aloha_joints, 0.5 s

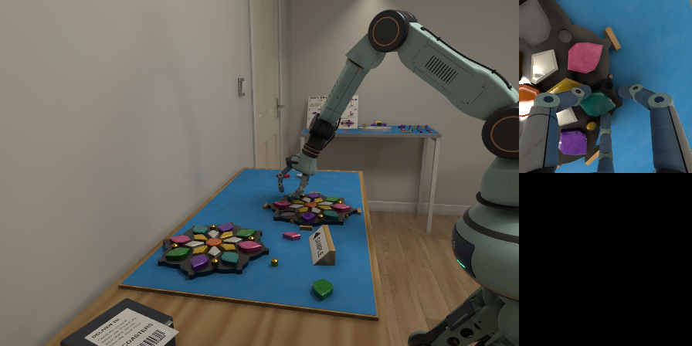R joints 29 38 101 57 22 -17, 526 -233 45, 42 5 -91, 43 -89 14, 48, tips 0 -33 147, 26 15 146, -28 17 146. Torso joints 260. Base. Camera 349 897 433, 24 -93 -26, -97 -24 -3
[0.502, 0.657, 1.771, 0.997, 0.380, -0.296, 0.33, 0.000, -0.033, 0.147, 0.026, 0.015, 0.146, -0.028, 0.017, 0.146, 0.260, 0.000, 0.000, 0.000]

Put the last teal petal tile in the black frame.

[0.501, 0.634, 1.774, 0.941, 0.397, -0.235, 0.36, 0.000, -0.033, 0.147, 0.028, 0.016, 0.146, -0.030, 0.019, 0.147, 0.260, 0.000, 0.000, 0.000]
